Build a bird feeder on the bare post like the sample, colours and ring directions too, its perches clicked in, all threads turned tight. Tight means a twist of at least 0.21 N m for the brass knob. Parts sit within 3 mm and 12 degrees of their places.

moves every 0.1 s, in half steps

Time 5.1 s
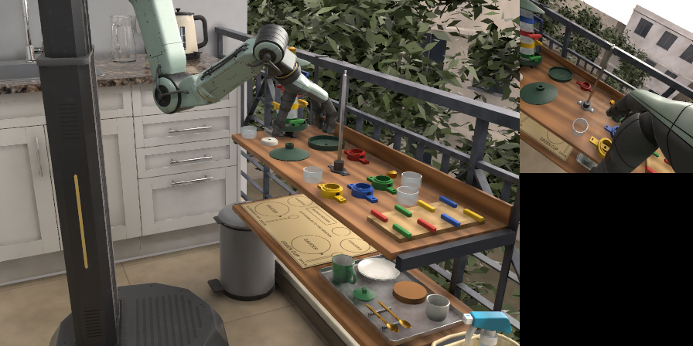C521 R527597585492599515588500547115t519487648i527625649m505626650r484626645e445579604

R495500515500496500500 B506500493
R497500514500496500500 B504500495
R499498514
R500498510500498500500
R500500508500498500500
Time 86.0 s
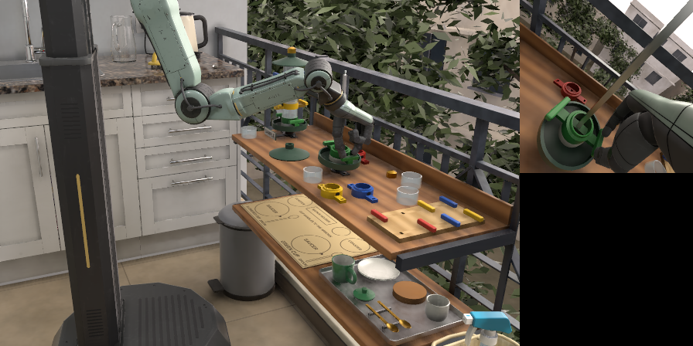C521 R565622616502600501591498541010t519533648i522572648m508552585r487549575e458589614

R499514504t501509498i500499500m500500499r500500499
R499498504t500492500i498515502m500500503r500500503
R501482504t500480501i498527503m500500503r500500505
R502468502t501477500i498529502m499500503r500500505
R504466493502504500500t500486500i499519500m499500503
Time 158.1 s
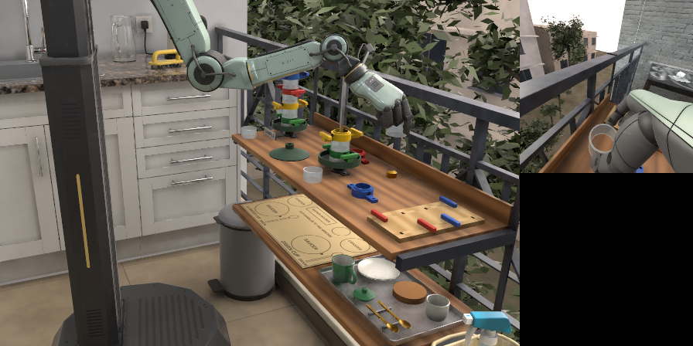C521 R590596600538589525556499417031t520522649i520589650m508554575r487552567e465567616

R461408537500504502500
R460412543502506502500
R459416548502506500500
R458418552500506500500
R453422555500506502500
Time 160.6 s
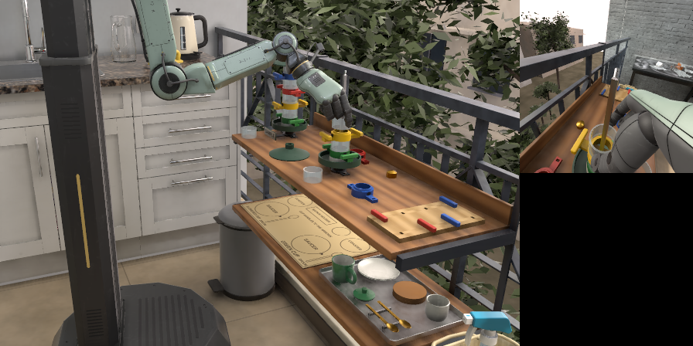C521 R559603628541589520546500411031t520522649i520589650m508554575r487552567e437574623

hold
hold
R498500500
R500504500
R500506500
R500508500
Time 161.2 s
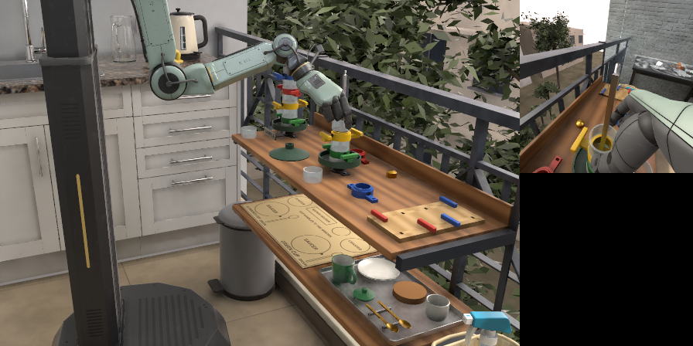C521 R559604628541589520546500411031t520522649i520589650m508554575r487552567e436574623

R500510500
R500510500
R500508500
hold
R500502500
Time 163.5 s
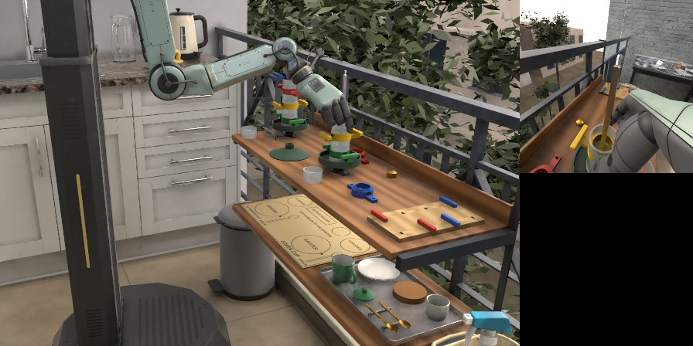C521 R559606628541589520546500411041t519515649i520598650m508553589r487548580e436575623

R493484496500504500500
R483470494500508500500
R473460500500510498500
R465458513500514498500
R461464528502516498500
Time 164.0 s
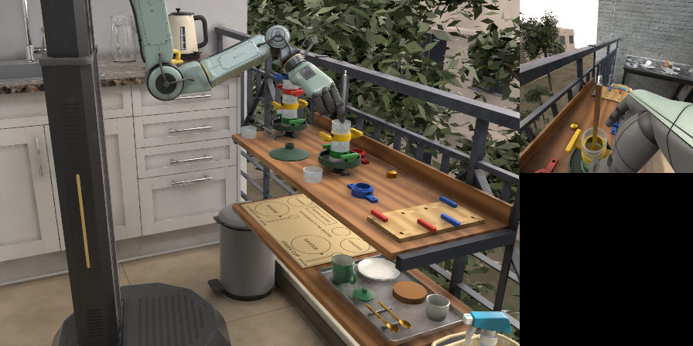C521 R552597630544588517537500407044t519513649i520599650m508553589r487548580e434575623

R463474541502518498500
R475484552500518498500
R491492559500516498500
R510502559500516500500
R527510557500516500500
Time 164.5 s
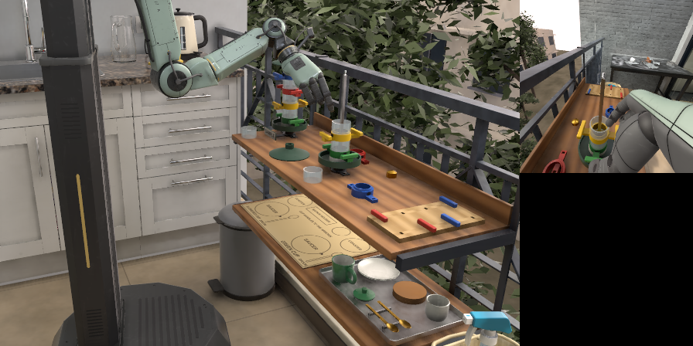C521 R549594644548587509521499402044t519513649i520599650m508553589r487548580e438574628

R549520556502514498500
R567528551502514498500
R573534542500514498500
R575540532500514498500
R569544523500514498500
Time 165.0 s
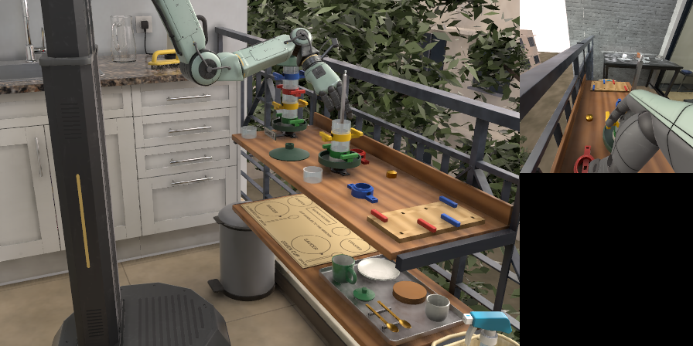C521 R568604655551586503506499400044t519513649i520599650m508553589r487548580e458568640

R560546517500512498500
R548550512503512497500
R535554510503514497500
R521554507501516496500
R505550503501518496500
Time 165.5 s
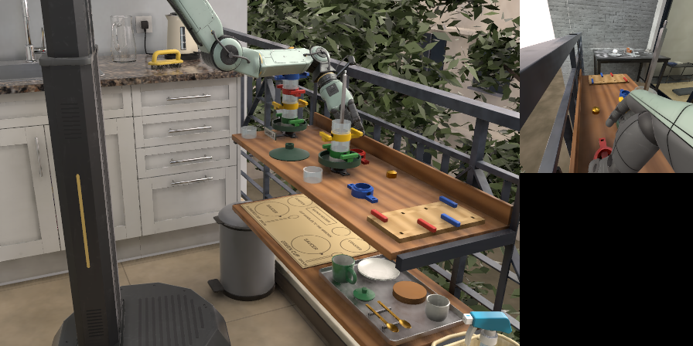C521 R578618658553584495492500400044t519513649i520599650m508553589r487548580e472559648

R494544499500518498500
R491532496500516498500
R491518496500512500500
R492508498
hold
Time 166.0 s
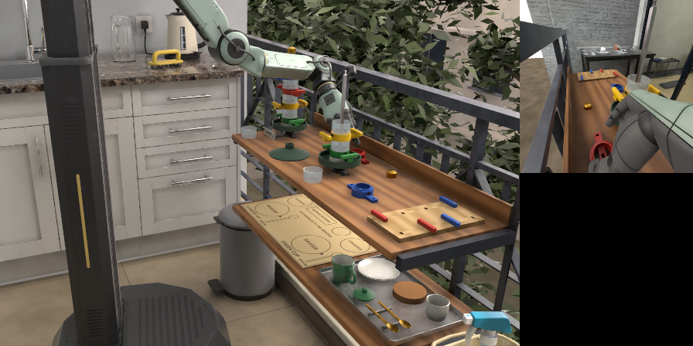C521 R576624657553584490481500402044t519513649i520599650m508553589r487548580e477555652

R500500500500500500500
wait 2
R500498500
hold
R500508500
R502522500
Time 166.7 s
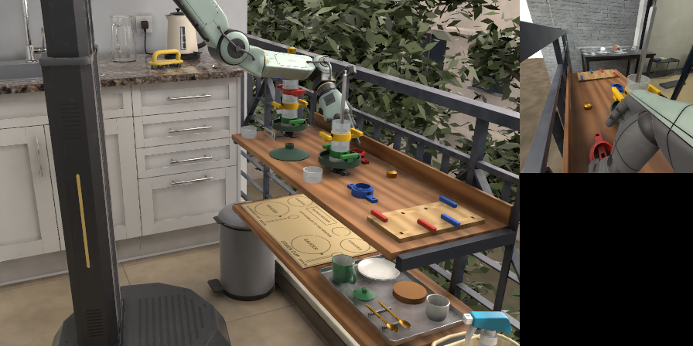C521 R576625657553584490481500402044t519513649i520599650m508553589r487548580e477555652

R502532500
R500538500
R498538500
R500532502
R500528502
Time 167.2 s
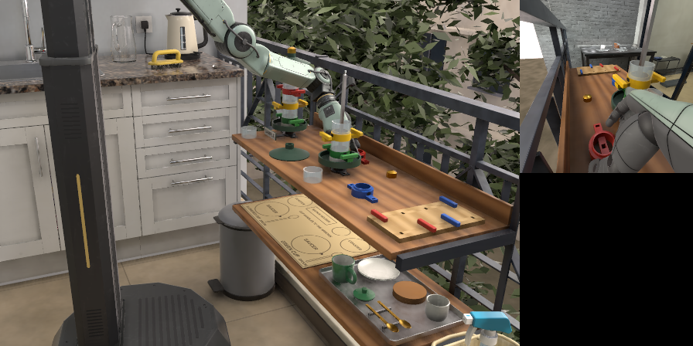C521 R576634657554584489481500402044t519513649i520599650m508553589r487548580e482550655

R500522500
R500514500
hold
hold
hold
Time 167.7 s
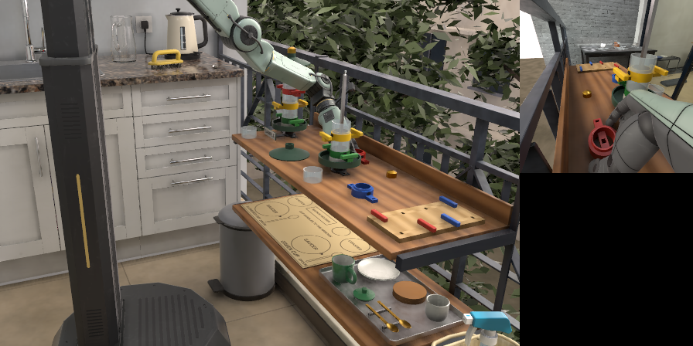C521 R576638658553584489481500402044t519513649i520599650m508553589r487548580e486546657

Rt500501500
Rt500504500i500497500
Rt500505500i500495500
Rt500505500
Rt500504500i500495500
Rt500504500i500495500
Rt500504500i500495500
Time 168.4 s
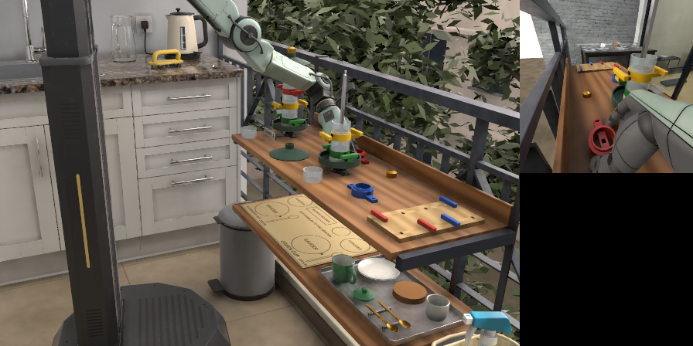C521 R576638658553584489481500402035t519519649i520593650m508553589r487548580e486546657

hold
Rt501511499i501489499m500500497r500500497
Rt501518497i502482497m500500496r500500496
Rt501519497i502482497
Rt502521496i503479496m500500496r500500497
Rm500500496r500500497
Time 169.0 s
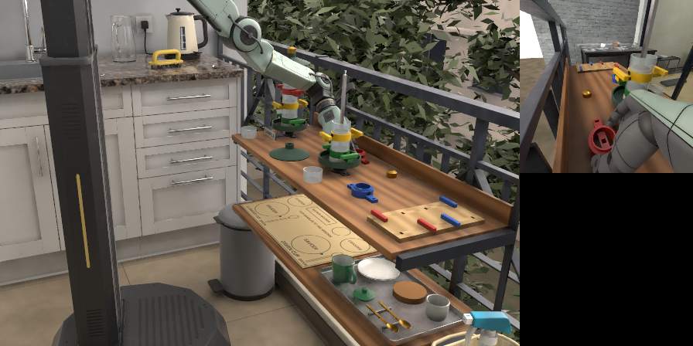C521 R576638658553584489481500402032t519521649i520591650m508553584r487549575e486546657

Rm500500496r500500497
Ri502479496m500500496r500501497
Rm500500496r500501497
R500488500
R500472500m500501497r500501497
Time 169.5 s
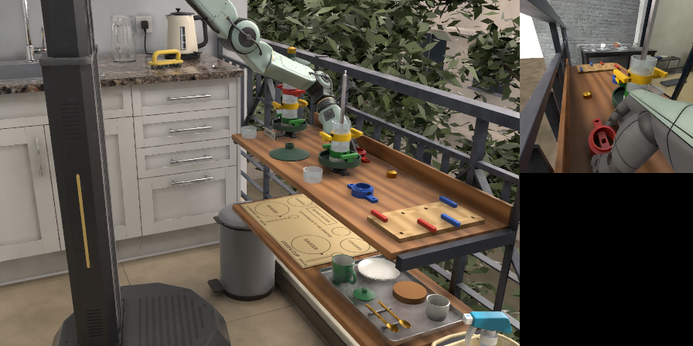C521 R576636658553584490481500402032t519521649i519591650m508553578r487550570e484548656

R500468500500498500500
R502470502500494500500
R505478503500488500500r500501498
R511484504500482498500
R514482501500480498500
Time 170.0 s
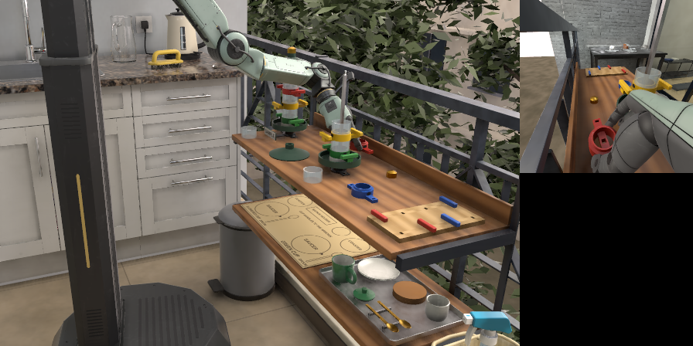C521 R578629659554584496492500400032t519521648i519591650m508554576r487551567e477555651

R513476497500482500500
R510464492500488500500
R507448485
R501432484500504498500
R494424482498512498500
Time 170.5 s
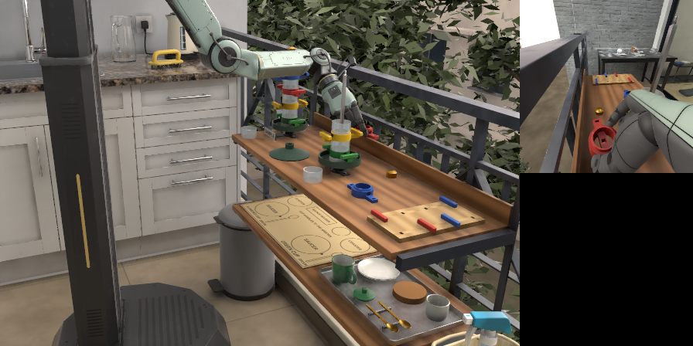C521 R580615656554584499497501400032t519521648i519591650m508554576r487551567e471560646

R484428488498518500500
R477440495500520500500
R478454499500518500500
R482468500498514500500
R487482501498508500500
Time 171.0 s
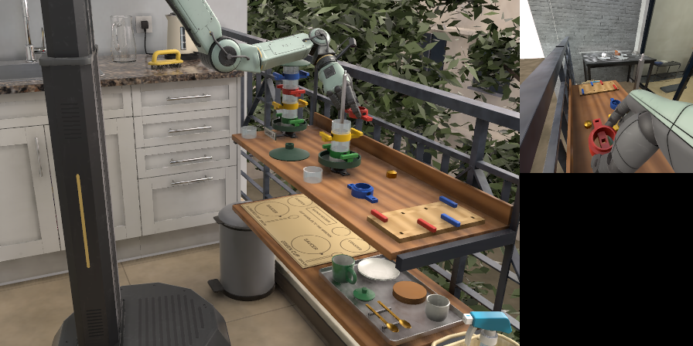C521 R574601654554584490482500402032t519521648i519591650m508554576r487551567e471560647

hold
hold
hold
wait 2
R500500500e502492500
Re502484500
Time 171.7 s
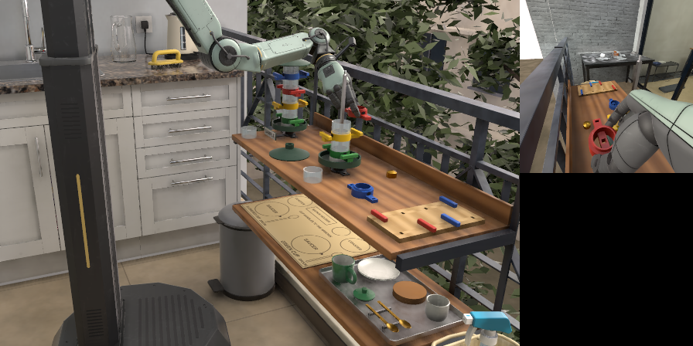C521 R574601654554584490481500402032t519521648i519591650m508554576r487551567e471559648

Re502476500
R500502500e500472500
Re502466500
Re502462500
Re502460500
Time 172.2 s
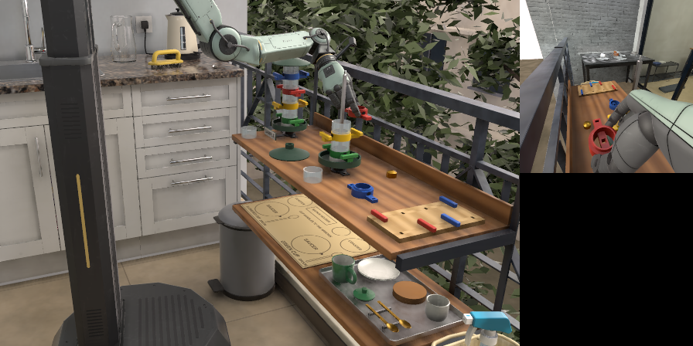C521 R574601654554584489481500402032t519521648i519591650m508554576r487551567e471551648

Re504460501
Re504458501
Re506460501
Re505464503
R500498500e506470501
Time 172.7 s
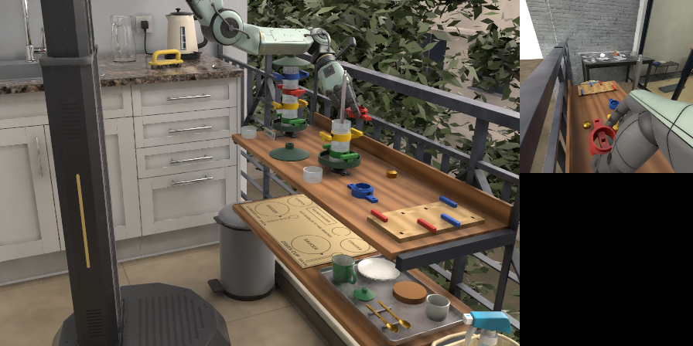C521 R574602654554584489481500402032t519521648i519591650m508554576r487551567e473540649

Re504476501
hold
hold
hold
hold
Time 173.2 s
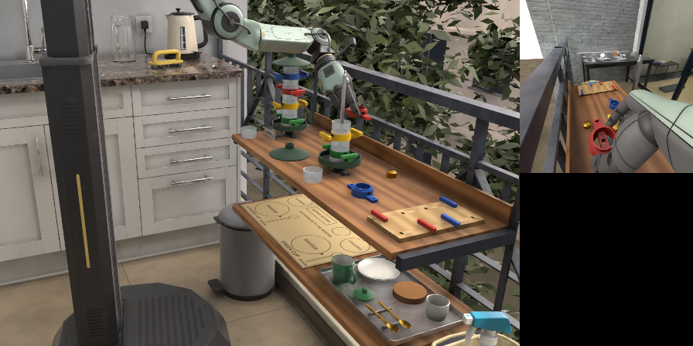C521 R574601654554584490482500402032t519521648i519591650m508554576r487551567e473537649

R497480493
R497460487
R496442481
R493430476
R491418474500498500500
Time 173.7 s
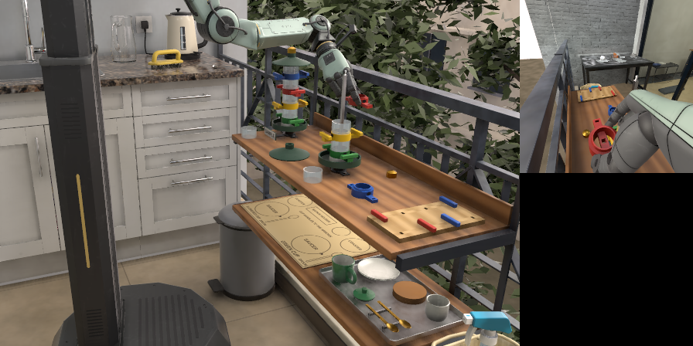C521 R573589650554584490482500402032t519521648i519591650m508554576r487551567e469540645

R490410469
R489406465
R484408460500498500500
R475418454
R466430450
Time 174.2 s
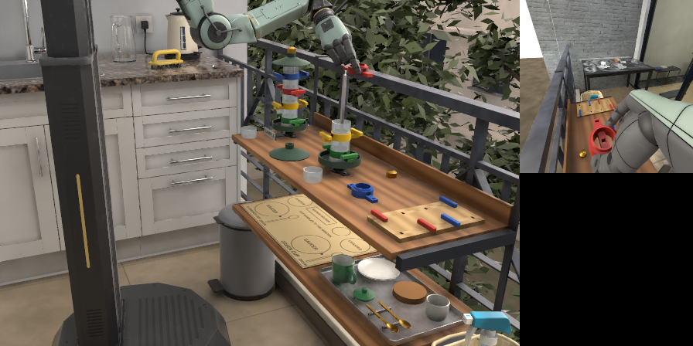C521 R569565640554584492484501401032t519521648i519591650m508554576r487551567e465543640

R461446453498502500500
R460466459498504502500
R466490468
R476508477500504500500
R486520487
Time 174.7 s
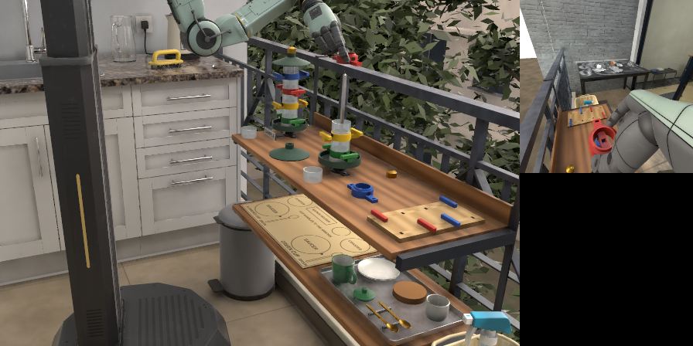C521 R559558630553584491482501402032t519521648i519591650m508554576r487551567e458547635

R495524495
R498516500498500500500
hold
hold
hold
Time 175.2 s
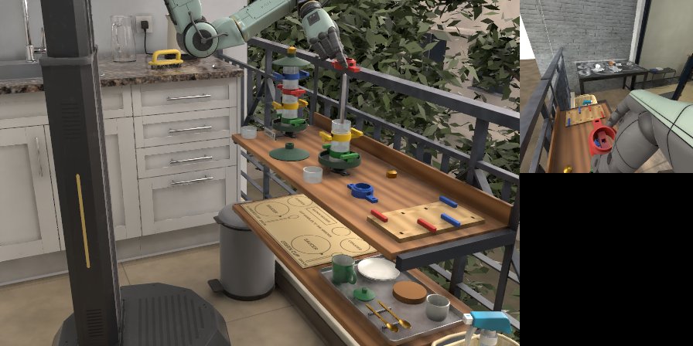C521 R558561629553584490482500402032t519521648i519591650m508554576r487551567e457547634

R502500500500502500500
R502502500
R500502500500504500500
R500502500
R502504500500502500500
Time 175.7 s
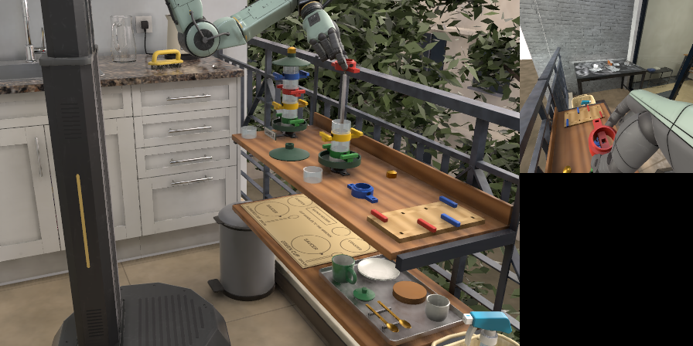C521 R559562629553584489479500402032t519521648i519591650m508554576r487551567e457547635

R502508500
R500510500
R498512500
R500508500
R500502500
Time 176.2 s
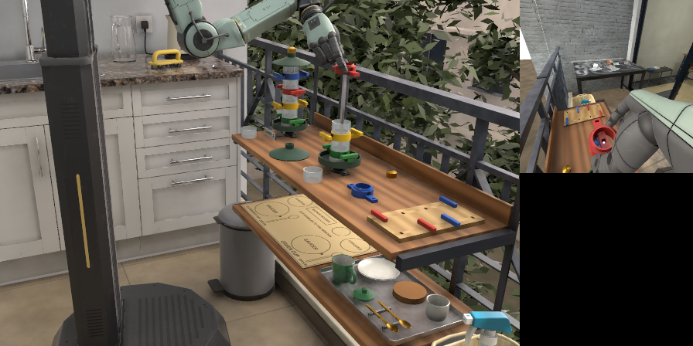C521 R559564629553584488479500402032t519521648i519591650m508554576r487551567e457547634

hold
hold
R500508500
R500516500
R500520500
R500522500
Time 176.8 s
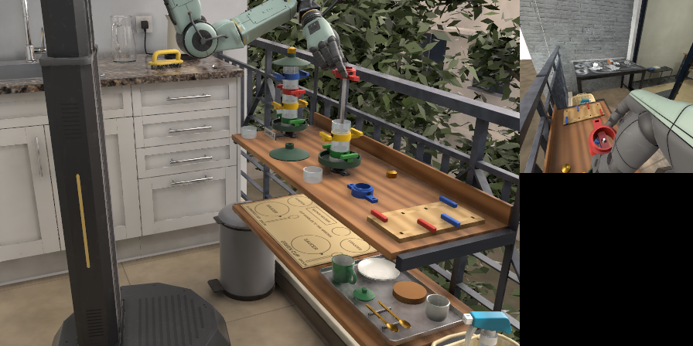C521 R559568629553584488479500402032t519521648i519591650m508554576r487551567e456547634

R498530500
R498542500
R500554500
R500562500
R500566500
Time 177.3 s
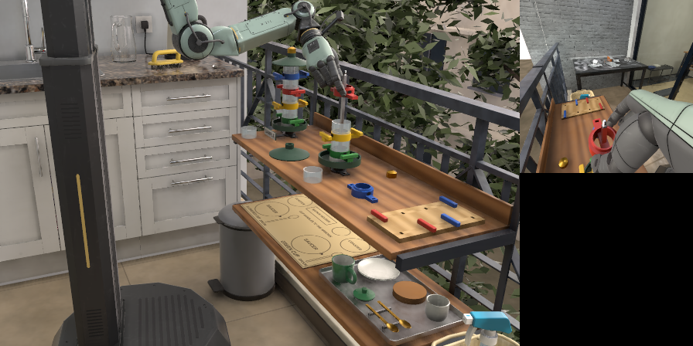C521 R559582629553584488479500402032t519521648i519591650m508554576r487551567e454548633

R498566500
R498562500
R500554500
R500542500
R498530500
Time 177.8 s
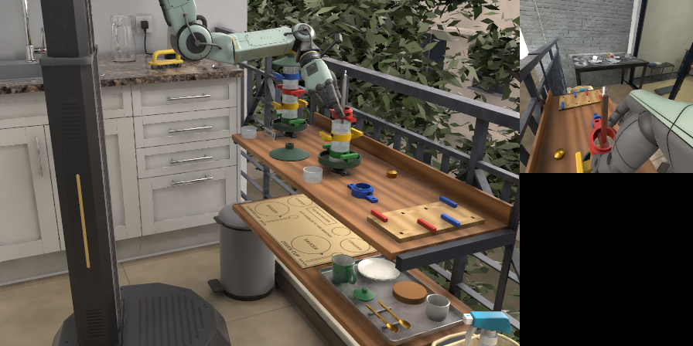C521 R559597629553584488479500402032t519521649i519591650m508554576r487551567e452549633

R500522500
R500516500
R500508500
R500502500
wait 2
Rt500510499i501489499
Rt500501500i500499500
Rt500499500i500501500
hold
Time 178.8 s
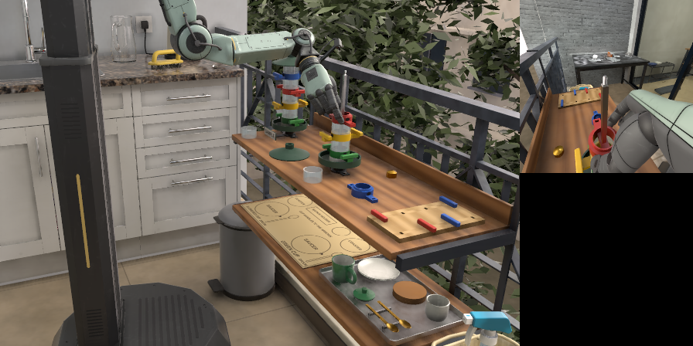C521 R559600629553584488479500402035t519520649i519593650m508554576r487551567e452549633

Rt500499500i500501500
hold
Rt500495500i500505500m500500501r500500501
Rm500499506r500498506
Rt500497500i500503500m500498509
